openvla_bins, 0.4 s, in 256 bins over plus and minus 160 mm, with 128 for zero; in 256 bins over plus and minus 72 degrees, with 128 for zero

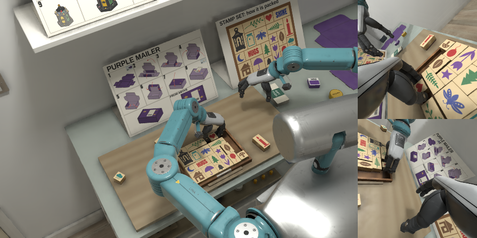R 288 -85 1435, 5 65 76, -95 -21 24, 84, tips 15 -3 124, 21 96 125, 4 96 125. L 130 64 1430, 3 66 75, -88 37 -30, 31, tips 14 -22 125, 21 -67 126, 4 -68 126. Base. Camera 1182, -5 -65 -76

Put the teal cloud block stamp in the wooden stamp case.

128 128 128 128 128 128 222 128 128 128 128 128 128 128 128 128 119 129 120 116 109 142 139 129 134 128 128 118 128 128 118 128 128 128 128
